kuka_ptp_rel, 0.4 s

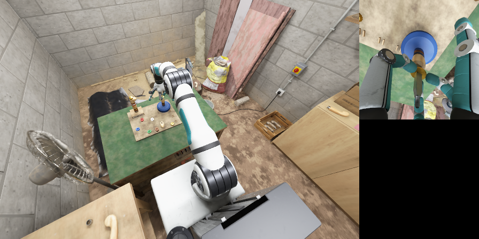R joints 3 62 56 -1 62 24, 766 -44 143, 0 -2 -100, 89 -45 1, 25, tips 0 -20 133, 93 -30 144, 12 16 133, -12 16 133, -90 -29 145. Torso joints 778. Base. Camera 11 156 895, 53 -25 -81, -42 -91 0

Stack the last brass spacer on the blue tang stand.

PTP_REL {A1 -0.02, A2 1.92, A3 -0.65, A4 -0.08, A5 -1.08, A6 0.09}
GRIP(26.9)
SET_thumb({thumb_x 0.0, thumb_y -5.5, thumb_z 3.3})
SET_middle({middle_x 3.5, middle_y 5.0, middle_z 2.8})
SET_ring({ring_x -3.7, ring_y 4.7, ring_z 2.4})
SET_little({little_x -1.0, little_y 0.1, little_z 0.1})
